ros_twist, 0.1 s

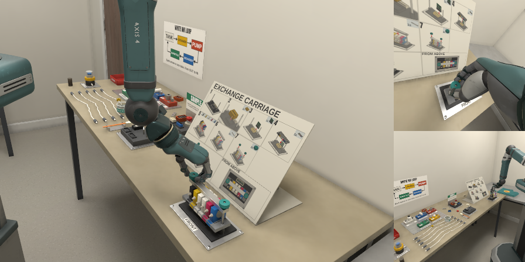R 191 -469 99, 28 -4 -96, -14 -99 0, 19, tips 20 28 124, 22 64 125, 6 60 122. Base. Camera -479 -528 541, 90 8 -42, 12 -99 7

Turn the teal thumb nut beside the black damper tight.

twist: {linear: {x: 0.006, y: 0.001, z: 0.002}, angular: {x: -0.03, y: 0.56, z: 0.78}}
gripper: {position: 0.028}
thumb: {thumb_x: -0.012, thumb_y: -0.028, thumb_z: 0.005}
index: {index_x: 0.009, index_y: 0.031, index_z: 0.001}
middle: {middle_x: 0.004, middle_y: 0.042, middle_z: 0.010}
cmd_vel: {linear: {x: 0.000, y: 0.000}, angular: {z: 0.00}}
